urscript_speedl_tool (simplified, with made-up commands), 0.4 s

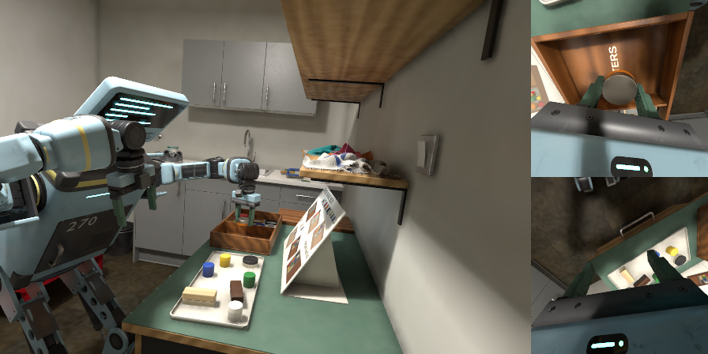R -318 239 744, 9 98 18, 39 -20 90, 93. L -56 366 1145, 0 100 0, -86 0 51, 53. Base. Camera 1259, 1 15 99, 100 -9 0

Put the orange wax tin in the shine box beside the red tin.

right: speedl(in_tool([-0.078, 0.030, 0.034, -0.66, -0.04, 0.04]), a=5)
right: rq_move(63)
left: speedl(in_tool([0.049, -0.021, -0.076, -0.01, 0.00, 0.00]), a=5)
left: rq_move(156)
set_base([0.000, 0.000, 0.000])
